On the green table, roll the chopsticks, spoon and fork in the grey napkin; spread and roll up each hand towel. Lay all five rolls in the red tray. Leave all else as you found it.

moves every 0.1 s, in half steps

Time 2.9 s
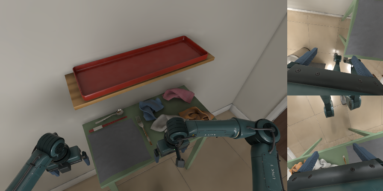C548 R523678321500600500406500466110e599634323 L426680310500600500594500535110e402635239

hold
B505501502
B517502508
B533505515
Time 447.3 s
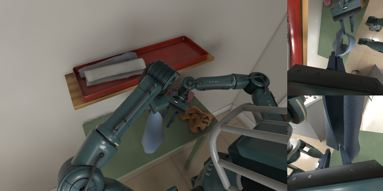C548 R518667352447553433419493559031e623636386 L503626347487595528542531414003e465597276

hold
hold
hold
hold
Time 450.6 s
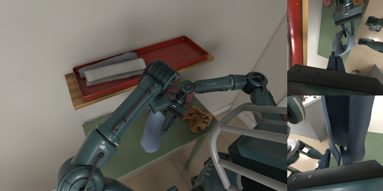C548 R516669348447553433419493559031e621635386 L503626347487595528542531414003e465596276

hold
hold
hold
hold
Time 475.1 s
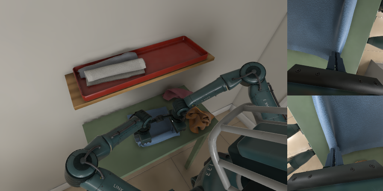C548 R536703366498600504467496594004e602613376 L496702351498600504533504406004e452627293

R510444490508494503500 L509444480505494503500
R510436490508494503500 L510434478508494503500
R508430488508494503500 L511430476509494504500e501462467
R511430488509494501500 L510432478509494504500e504462469
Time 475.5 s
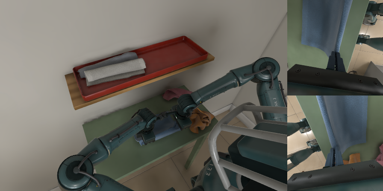C548 R538689363495599509463489592004e608605372 L499688346495599510537511408004e452621286

R511432488511494502500 L510432478507494505500e504466469
R508432488509494504500 L510432478507494505500e506470470
R508434488506494502500 L509432480505494503500e505472472
R509434487504496501500 L508434481503496502500e505474475
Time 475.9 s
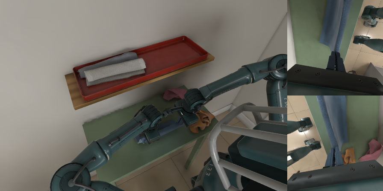C548 R540674360492599515459483590004e614598367 L501674341493599515541517410004e453614280

R509436487504496501500 L507436483504496501500e507476476
R508436488504496501500 L507434483504496501500
R506436487504498501500 L508434481503496502500
R506440487504498501500 L509440484503498502500
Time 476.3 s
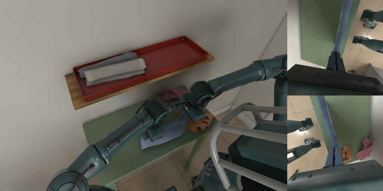C548 R541662357491598517458481589004e619593363 L503661338492598518543520412004e454609274

R505462493 L504462491
hold
hold
L500502500
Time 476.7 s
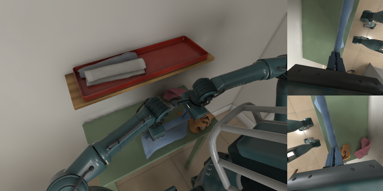C548 R541657357490598518457479588004e620592362 L503656337491598519543521412004e455608273

hold
hold
hold
hold
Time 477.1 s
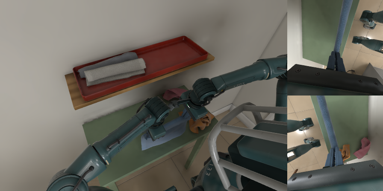C548 R542657356490598518457479588004e620592362 L503656337491598519543521412004e455608273

hold
hold
hold
hold
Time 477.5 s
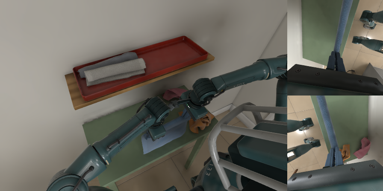C548 R542657356490598518457479588004e620592362 L503656337491598519543521412004e455608273

hold
hold
hold
hold
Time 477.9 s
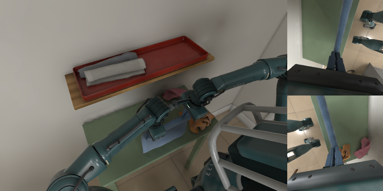C548 R542657356490598518457479588004e620592362 L503656337491598519543521412004e455608273

hold
hold
hold
hold
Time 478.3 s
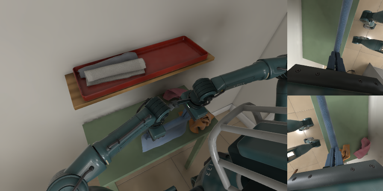C548 R542657356490598518457479588004e620592362 L503656337491598519543521412004e455608273

hold
hold
hold
hold
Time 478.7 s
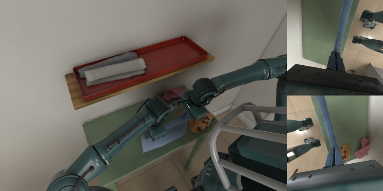C548 R542657356490598518457479588004e620592362 L503656337491598519543521412004e455608273

hold
hold
hold
hold
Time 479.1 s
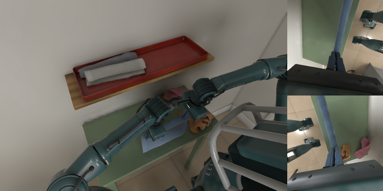C548 R542657356490598518457479588004e620592362 L503656337491598519543521412004e455608273

hold
hold
hold
hold
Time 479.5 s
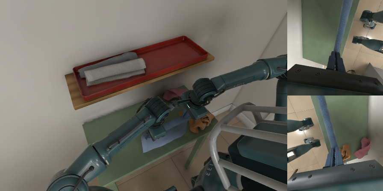C548 R542657356490598518457479588004e620592362 L503656337491598519543521412004e455608273

hold
hold
hold
hold
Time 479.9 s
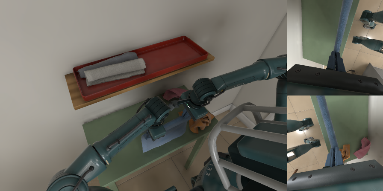C548 R542657356490598518457479588004e620592362 L503656337491598519543521412004e455608273

hold
hold
hold
hold
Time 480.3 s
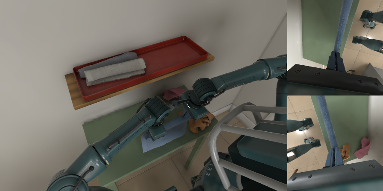C548 R542657356490598518457479588004e620592362 L503656337491598519543521412004e455608273

hold
hold
hold
R494518513503500499500 L491518513502498501500
R487534525504500501500e487504505 L485534526503498502500
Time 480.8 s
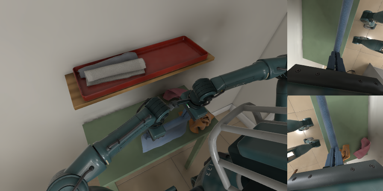C548 R541657357490598518457479588004e620592362 L503657337491598519543521412004e454608274

R481544542508500503500 L477546540507500505500
R478546550511500505500 L476548549510500507500e498512521
R476550549511500505500 L476550549510500507500e498512521
R478552546511500505500 L476550546510500507500e495516521
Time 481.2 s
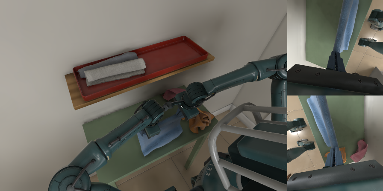C548 R537667367488596525458472586004e616595365 L498667347488596525542528414004e454611278

R479552544511500505500 L475552544509500504500e495520521
R479552544509500504500 L478552543508500503500
R479550544502502501500 L478550543502500501500
R479548544495500497500 L476548542496500499500
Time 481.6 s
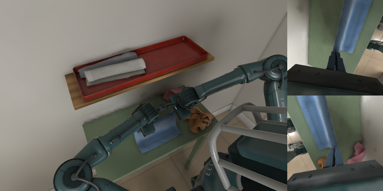C548 R532678376485594530459467585004e611599368 L494678356486595529542532415004e453616283

R478548546492500497500 L475548544494500498500
R480548547492500497500 L477548545492500497500
R481546545493500495500 L475548544491500496500
R480546547492500494500 L475546544491500496500
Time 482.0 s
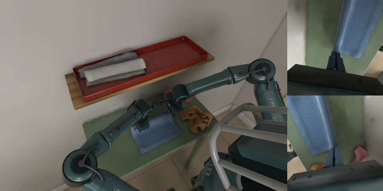C548 R527687385488596524457473586004e606608374 L489687365489597524543526413004e454621291

R479544549488500492500 L474542545488500497500e514520543
R478540550486500493500 L474538548485500494500e519520550
R477536552484502491500 L473536550483500493500
R479536551486502493500 L473538547485500494500
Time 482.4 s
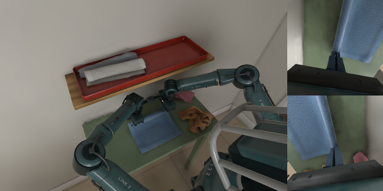C548 R522695395493599514457485589004e598619378 L484695376494599514544515411004e457626301

R483540539497500498500 L478540536497500501500
R490540525509500504500 L487540523508500506500
R497526512511500502500 L492526509508500506500
R501510506
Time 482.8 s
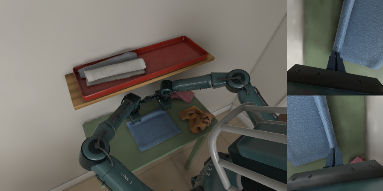C548 R520702401492599515457483589004e595625379 L482702381493599515544517412004e458631305

L497504501502500501500
hold
hold
R504500498509500504500 L499500494507500505500
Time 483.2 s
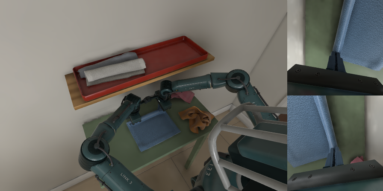C548 R520702401492599515457483588004e595625379 L482702381493598516543518412004e458631304

R506498495516500509500e513468492 L501500491513500509500
R506498492520500509500e511464488 L502498489518500510500
R507500490520502509500e510468490 L502498489519500511500e490482476
R511502483526502511500e511470491 L504502481524500514500e489480470
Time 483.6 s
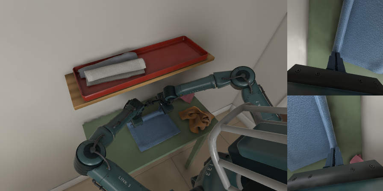C548 R520702399486595528458469585004e597618377 L483701379487595528542531415004e456628300

R516504477531500514500e513474492 L509506472529500518500
R516510472530500513500e509488497 L511510469530500516500
R515512474525500513500e506500502 L512512472525500513500
R509508484514500507500e503504502 L507510483514500507500
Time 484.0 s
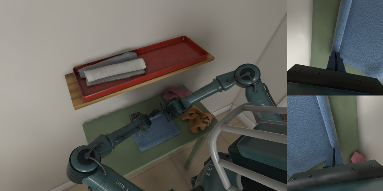C548 R523703393477585547462448576004e599615376 L485703374477585547537552423004e453626294

R505504493
hold
L498502499
L498502499502500501500
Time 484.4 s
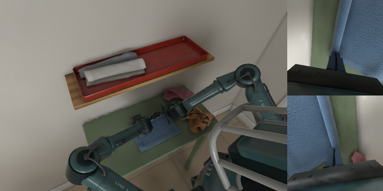C548 R524703393476584548463446575004e600615376 L486703373476584549537554425004e453627294

R502504501504502501500 L498502499508500506500
R503504499508502503500 L499502497516500509500
R504504498509500504500 L499502497519500511500
R503504499509500504500 L499502497521500512500
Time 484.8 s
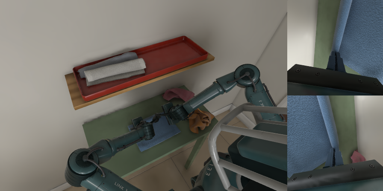C548 R524704392474581553465441572004e599615376 L486703373472576559533565432004e452628293

R504506498508500503500 L499506497519500511500
R502508497506500502500 L498510496518498510500
R503508495506500502500 L498510496516498509500
R503508495505500503500e500514507 L501510496514500507500
